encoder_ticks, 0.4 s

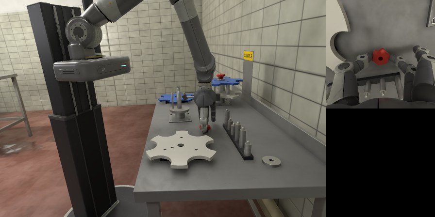R joints -28 53 -3 109 4 21 -90, 505 213 32, 0 0 -100, -20 98 0, 44, tips 0 -35 176, 30 95 176, 0 32 178, -30 96 176. Torso joints 884. Base. Camera 775 -623 401, -48 82 -30, 87 48 -7
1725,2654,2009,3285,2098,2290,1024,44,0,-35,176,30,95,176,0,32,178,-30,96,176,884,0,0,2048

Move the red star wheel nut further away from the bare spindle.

1724,2638,2007,3292,2092,2300,1024,53,0,-40,176,30,95,176,0,38,178,-30,98,175,884,0,0,2048
